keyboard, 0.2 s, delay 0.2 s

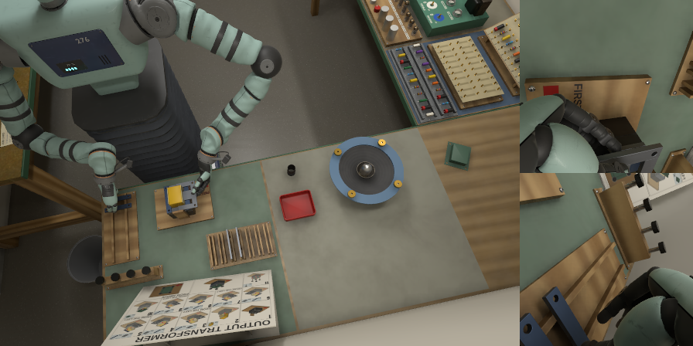R -574 1048 314, -33 94 -10, 20 -3 -98, 12, tips 12 22 105, 13 57 106, 6 36 62. L -284 1014 342, -46 -2 -89, 6 -100 0, 11, tips 12 -27 104, 17 -50 105, 3 -51 106. Base. Camera 1097, -6 93 37, 100 7 0

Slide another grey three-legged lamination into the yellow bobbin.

R> x1 L> d14 w2 i1 e1 j1 z17 thumb 0 7 0 index 1 -5 0 middle 0 -5 -1
